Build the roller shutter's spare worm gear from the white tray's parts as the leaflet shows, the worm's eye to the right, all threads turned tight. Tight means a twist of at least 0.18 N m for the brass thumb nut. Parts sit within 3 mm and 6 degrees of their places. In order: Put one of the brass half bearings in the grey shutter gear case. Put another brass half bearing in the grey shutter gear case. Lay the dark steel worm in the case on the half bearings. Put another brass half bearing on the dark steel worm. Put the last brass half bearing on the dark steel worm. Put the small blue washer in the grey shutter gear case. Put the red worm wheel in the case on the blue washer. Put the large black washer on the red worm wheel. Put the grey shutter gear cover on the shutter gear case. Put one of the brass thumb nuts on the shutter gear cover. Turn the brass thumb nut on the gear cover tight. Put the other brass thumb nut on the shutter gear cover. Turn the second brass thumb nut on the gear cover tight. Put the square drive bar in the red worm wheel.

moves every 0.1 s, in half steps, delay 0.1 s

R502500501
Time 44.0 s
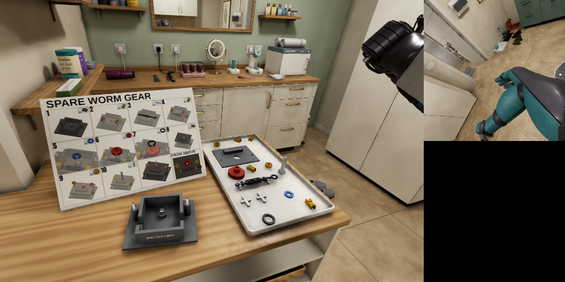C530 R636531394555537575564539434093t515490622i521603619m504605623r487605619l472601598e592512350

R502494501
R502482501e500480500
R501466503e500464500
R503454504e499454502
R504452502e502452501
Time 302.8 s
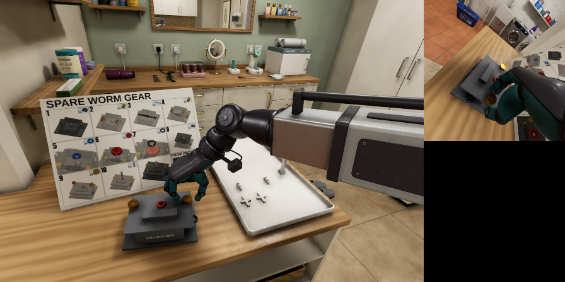C530 R483595349501600501401501487037t514521622i524573623m506573623r491531578l482532570e529541340

R502498501496390500500t501502500
R502498501496388500500t501507499i500497500m500498500r500500498l501500500
R502498501496388500500t500502500i500499500m500499500r500500499l500500501
R502498501496390498500t500504500i500496500m500496500
R502498501496414498500t500504500i500495500m500496500
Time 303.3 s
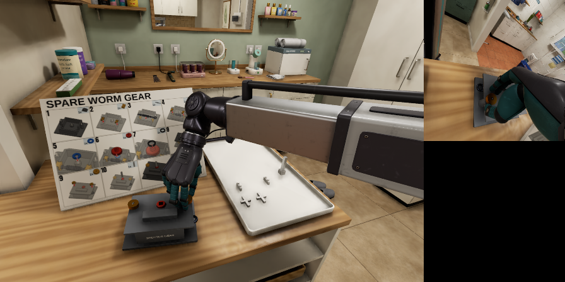C530 R483595348499600501471501404031t515525622i524571623m506572623r491531578l482532570e510542359

R501498503496458498500m500496500
Rt500501500i500495500m500496500
Rt500499500i500495500m500496500
Ri500495500m500496501
R502498501500502500500i500495499m500496500
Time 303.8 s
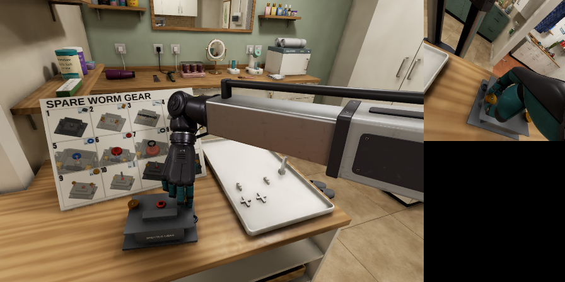C530 R483595348500600500499500400024t515526622i524564623m506566623r491531578l482532570e500542361

R502498501500508500500i500495499m500495500
R502500501500516500500i499500500m500494500
R501500503500540500500i499502500m500495500
R503498504500574500500t500504499i499501500m500499499
R503498504500596500500t501509498i500497500m500497498r500499498l501500499
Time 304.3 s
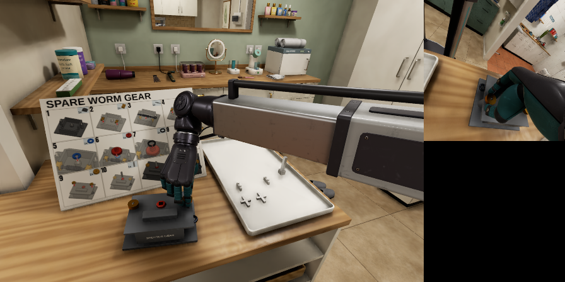C530 R483595348500600500476500403022t515525622i523563623m506561624r491531578l482532570e503542360

R503498504500602500500t501514496i499494499m500494497r500499496l502499496
R503498504501604503500t501513496i499493498
R504498502501604503500t503513496i499493498m499493497r500499496l502500496
R504498502502604501500r500499496l502500496
R504498502502604501500r500499496l501500496
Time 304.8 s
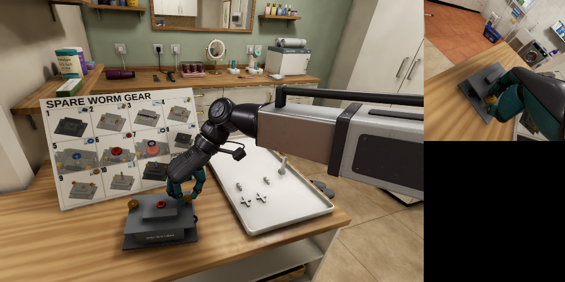C530 R483595349501600499407501463017t513529621i524562623m506561623r491530574l483531566e524542348

R504498502501604503500i499493499r500499496l501499496
R504498502502602501500r500499496l501499496
R503496499502602501500t504512497i499492498r500499496
R503498499504600502500
R503498499502598501500r500499496l500501499
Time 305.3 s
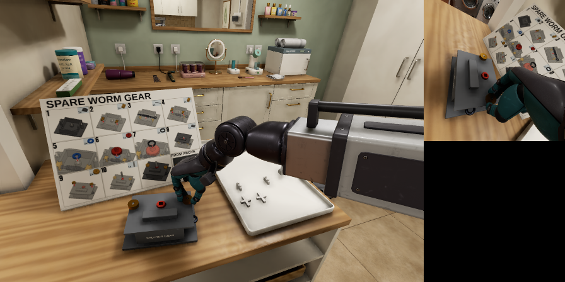C530 R483595349500600498417501555017t514530621i524563623m506561623r492529569l484530559e530541326

R503496499503600499500
R500498500503602499500i498491498r500500496l500501499
R500498500503604499500
R500498500501604498500
R499498502501604498500
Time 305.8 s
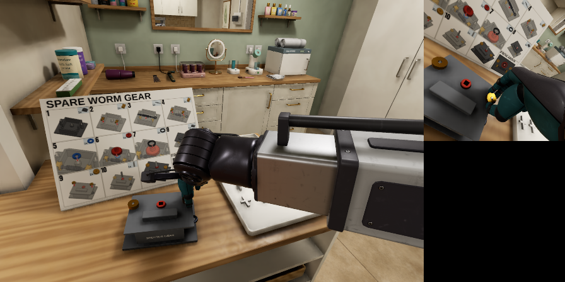C530 R484595349499600499496501600017t514530622i524563623m506561623r492528566l483531557e515542312

R501498503501604498500r500500497
R502498501501604498500
R500498500499604497500
R499498502498604499500
R501498503499584497500
